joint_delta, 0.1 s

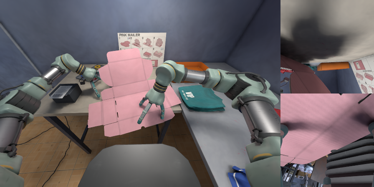R joints 91 32 -86 110 -100 94 24, 407 -47 880, -21 31 -93, -90 -42 6, 142, tips 0 -81 147, 75 40 145, -71 41 147. L joints 80 40 -67 58 -95 91 28, 658 232 908, 20 -67 -72, 79 55 -29, 142, tips 0 109 127, 96 -55 129, -95 -55 129. Torso joints 251. Base. Camera 108 -1 1294, 74 -2 -67, -2 -100 0

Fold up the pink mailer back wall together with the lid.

R542428448426505585501500t500497499i501500500m500500500 L500502501503500499501500t500500500i500500500m499500500 B500500500
